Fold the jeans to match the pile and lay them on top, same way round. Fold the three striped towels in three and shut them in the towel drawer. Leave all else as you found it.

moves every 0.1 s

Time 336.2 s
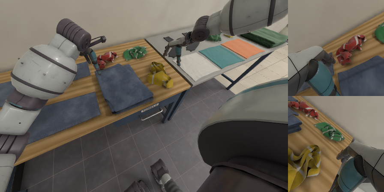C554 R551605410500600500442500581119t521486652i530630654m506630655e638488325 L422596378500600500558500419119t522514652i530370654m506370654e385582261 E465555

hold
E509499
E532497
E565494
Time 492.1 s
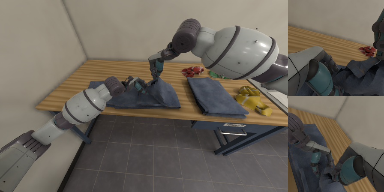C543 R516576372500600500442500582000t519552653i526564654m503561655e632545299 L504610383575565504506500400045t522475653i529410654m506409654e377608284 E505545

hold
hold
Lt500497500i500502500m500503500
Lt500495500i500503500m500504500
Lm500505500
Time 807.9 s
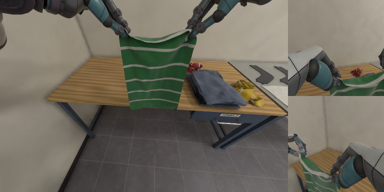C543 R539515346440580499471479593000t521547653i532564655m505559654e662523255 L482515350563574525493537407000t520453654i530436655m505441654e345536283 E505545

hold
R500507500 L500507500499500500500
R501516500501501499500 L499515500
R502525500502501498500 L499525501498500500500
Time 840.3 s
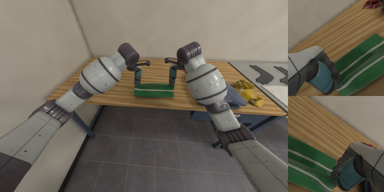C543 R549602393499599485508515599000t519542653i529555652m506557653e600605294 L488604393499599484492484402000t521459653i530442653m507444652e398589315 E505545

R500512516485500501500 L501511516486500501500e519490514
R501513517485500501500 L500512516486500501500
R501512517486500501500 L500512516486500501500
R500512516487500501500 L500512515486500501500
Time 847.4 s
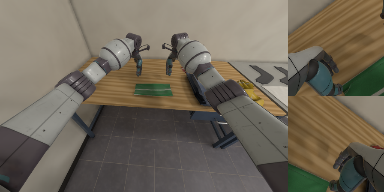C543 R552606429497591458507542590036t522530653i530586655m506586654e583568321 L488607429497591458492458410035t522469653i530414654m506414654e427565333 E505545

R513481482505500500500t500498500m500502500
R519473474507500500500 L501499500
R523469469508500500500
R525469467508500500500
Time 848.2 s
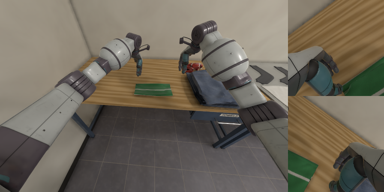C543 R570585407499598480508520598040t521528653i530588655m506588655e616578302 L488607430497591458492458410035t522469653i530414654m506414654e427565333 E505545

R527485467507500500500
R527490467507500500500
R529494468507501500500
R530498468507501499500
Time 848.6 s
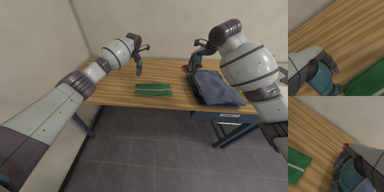C543 R581580393499600492508508599040t521528653i530588655m506588655e630583287 L488607430497591458492458410035t522469653i530414654m506414654e427565333 E505545

R531500468507502499500
R533501468506502500500
R534501468506502500500e533500452
R536502467507502499500
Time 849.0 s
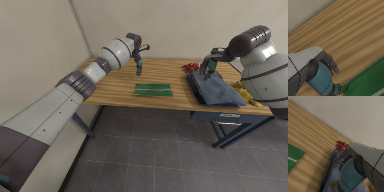C543 R595580380500600503511497599040t521528653i530588655m506588655e644585268 L488607430497591458492458410035t522469653i530414654m506414654e427565333 E505545

R536502467507502499500
R536502467506502499500
R534503469506501499500
R532503470506501500500
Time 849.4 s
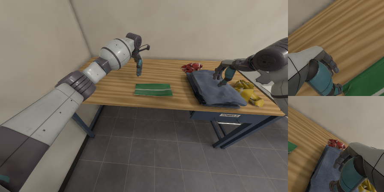C543 R610581367502599514513486598040t521528653i530588655m506588655e657582244 L488607430497591458492458410035t522469653i530414654m506414654e427565333 E505545

R528503473506502500500
R522502477505502499500e520471452
R517502482504501499500e517468459
R516502484503501500500
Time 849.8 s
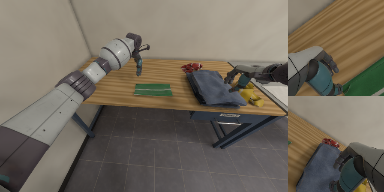C543 R620582358504598521515479597040t521528653i530588655m506588655e665571223 L488606430497591458492458410035t522469653i530414654m506414654e427565334 E505545

R514503484504501500500e507482468
R513503485504501499500e503495471
R511503486504501499500e497513476
R511503486504500500500e491529479
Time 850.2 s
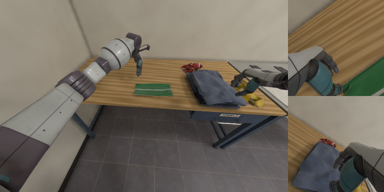C543 R626583351505596527516472595040t521528653i530588655m506588655e667569211 L488606430497591458492458410035t522469653i530414654m506414654e427565334 E505545

R512504485504501499500e487538480
R514507480505502499500e482544474
R517511475507502498500
R521516470508502498500
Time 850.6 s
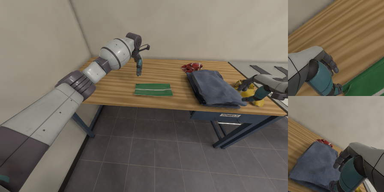C543 R632585343506593535517464592040t521528653i530588655m506588655e659587198 L488606429497591458492458410035t522469653i530414654m506414654e427565333 E505545

R523522465509502498500
R524528462510502497500
R523533463511503497500
R521536466511503497500
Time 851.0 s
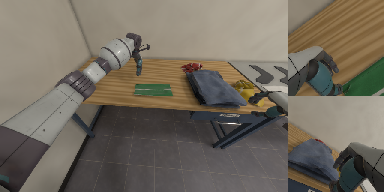C543 R642596329510587548519450585040t521528653i530588655m506588655e640608175 L488606430497591458492458410035t522469653i530414654m506414654e427565333 E505545

R517538472511502497500
R512539479511502497500
R507539487511502497500
R502540494512501498500
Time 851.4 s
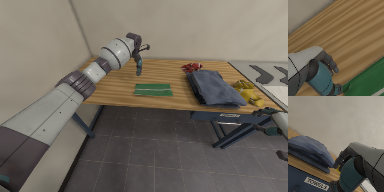C543 R648609320515579560519438576040t521528653i530588655m506588655e620618158 L488606430497591458492458410035t522469653i530414654m506414654e427565334 E505545

R500542499512499498500
R499545500512499497500
R498548501511499497500
R497548501511499498500
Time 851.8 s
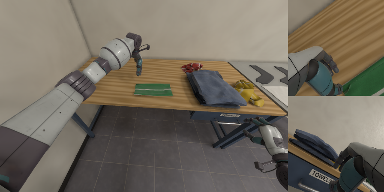C543 R648629319518565574515424563040t521528653i530588655m506588655e610623153 L488606430497591458492458410035t522469653i530414654m506414654e427565333 E505545

R498540502509498498500
R498529502506499499500
R499515502503499499500
hold
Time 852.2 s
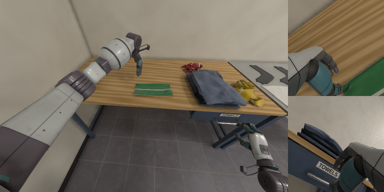C543 R647642320518557580513418555040t521528653i530588655m506588655e609623153 L488606430497591458492458410035t522469653i530414654m506414654e427565333 E505545

hold
Ri500499500
R501501503t500501500
R503504506500499500500t500505499i500496499m500498499
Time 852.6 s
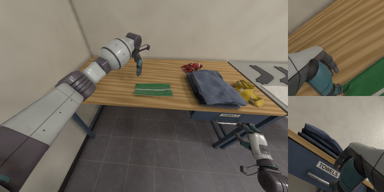C543 R648642321518557580512418556039t521528653i530587655m506588655e610623153 L488606430497591458492458410035t522469653i530414654m506414654e427565334 E505545

R505506509500498500500t500501500i500498500m500499500
R507508511499497501500t500502500i500498500m500499500
R507509513499497501500t500506499i500496499m500498500
R506509514500497500500t500499500i500501500m500499500
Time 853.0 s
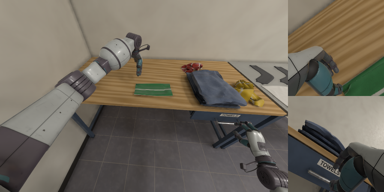C543 R650645325514557581511418556033t522532653i530584654m506587654e618620157 L488606430497591458492458410035t522469653i530414654m506414654e427565333 E505545

R504508513500497500500t500498500m500499500
R504508513499497500500t500497501i500503501
R504509513499498500500
R503508514500498500500
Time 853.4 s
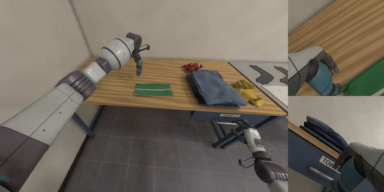C543 R651649331511558581508418557035t521530653i530586655m506586654e625617163 L488606430497591458492458410035t522469653i530414654m506414654e427565333 E505545

R502508514500498500500
R502509514500497500500
R502509513
R502509513500498500500
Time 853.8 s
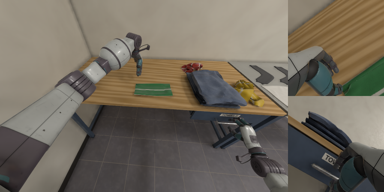C543 R652652337508557582506418557035t521531653i530586655m506586654e630616170 L488606430497591458492458410035t522469653i530414654m506414654e427565333 E505545

R500507511499498500500
R500504508
R500503504
hold
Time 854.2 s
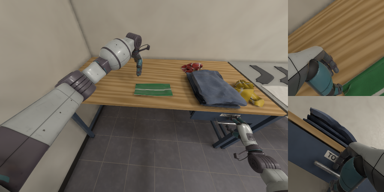C543 R652655340507558581505418558035t521531653i530586655m506586654e632616174 L488606430497591458492458410035t522469653i530414654m506414654e427565333 E505545

hold
hold
Rt500504500i500495500m500497500
Rt500505500i500494500m500496500
Rt500505500i500494500m500496500
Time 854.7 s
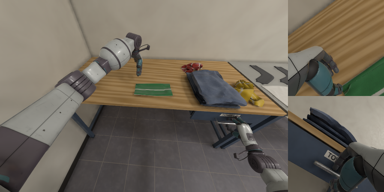C543 R652655340507558581505419558027t522534653i530581655m506583654e632616174 L488606430497591458492458410035t522469653i530414654m506414654e427565333 E505545

Rt500504500i500494500m500495500
Rt500503500i500494500m500496500
Rt500504500i500494500m500495500
Rt500504500i500493499m500495500
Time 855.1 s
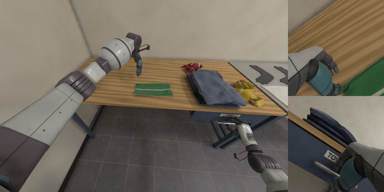C543 R652655340507558581505419558019t522538653i530575655m506578654e632616174 L488606430497591458492458410035t522469653i530414654m506414654e427565333 E505545

Rt500504500i500493499m500495500
Rt500504500i500494500m500495500
Rt500504500i500496500m500495500
Rt499500500i500501500m500495500
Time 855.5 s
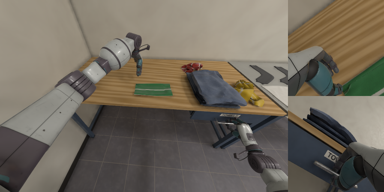C543 R652655340507558581505419558008t522542654i530569655m506571654e632616174 L488606430497591458492458410035t522469653i530414654m506414654e427565333 E505545

Rm500495500
Rm500495500
Rt501508498i500495499m500499499
Rt502519494i500488496m500496497
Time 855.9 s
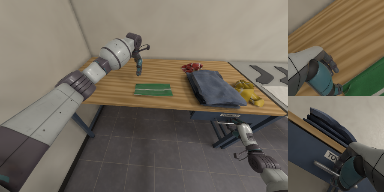C543 R652655340507558581505419558006t522542653i530568654m506569655e632616174 L488606430497591458492458410035t522469653i530414654m506414654e427565333 E505545

Rt503528490i499482493m500493495
Rt503528489i499482492m500491495
hold
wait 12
R500498496
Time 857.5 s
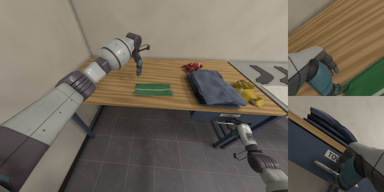C543 R652655340507558581505419558002t521545652i529567654m505568654e632616174 L488606429497591458492458410035t522469653i530414654m506414654e427565333 E505545

R499498493
R499498487
R499498482
R498498479501500500500
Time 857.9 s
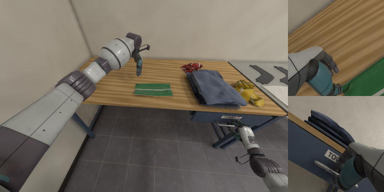C543 R652655335507558581505419558002t521545652i529567654m505568654e632615170 L488606429497591458492457410035t522469653i530414654m506414654e427565333 E505545

R498498478
R498497478
R498497479
R498497479
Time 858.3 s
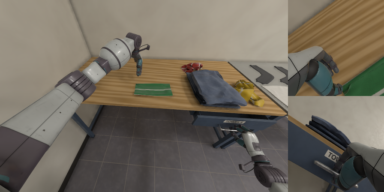C543 R651655328507558581505418557002t521545652i529567654m505568654e630612162 L488606429497591458492457410035t522469653i530414654m506414654e427565333 E505545

R498497479
R498498478
R498497478500499500500
R498497478
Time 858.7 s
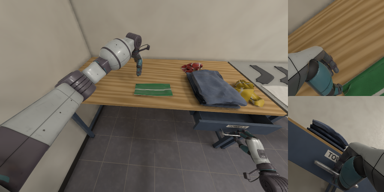C543 R650655318506558581505418558002t521545652i529567654m505568654e629608155 L488606429497591458492458410035t522469653i530414654m506414654e427565333 E505545

R498498479
R498497479
R498497479
R498497479501500500500
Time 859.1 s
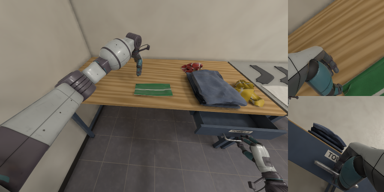C543 R650655311506558581505418558002t521545652i529567654m505568654e628604149 L488606429497591458492457410035t522469653i530414654m506414654e427565333 E505545

R498497478
R498497478
R498497478
R498497479
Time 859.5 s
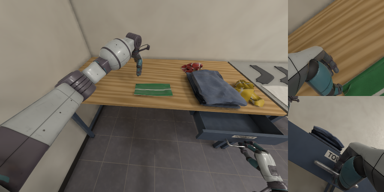C543 R649655302506557582505418557002t521545652i529567654m505568654e626600142 L488606429497591458492457410035t522469653i530414654m506414654e427565333 E505545

R497497479
R498497480
R498497484
R498497490
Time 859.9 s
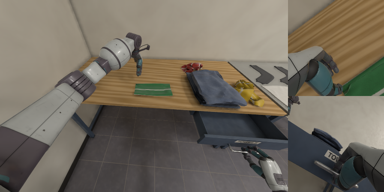C543 R649655294506557582505418557002t521545652i529567654m505568654e624596137 L488606429497591458492458410035t522469653i530414654m506414654e427565333 E505545

R499497495
hold
hold
R499497497
R499497495
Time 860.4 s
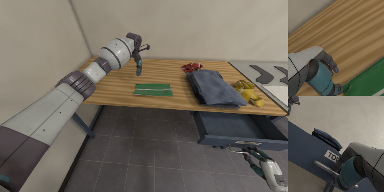C543 R649655293506557582505418557002t521545652i529567654m505568654e624596136 L488606429497591458493457410035t522469653i530414654m506414654e427565333 E505545

R499497493
R498497492
R498497492
R499497493
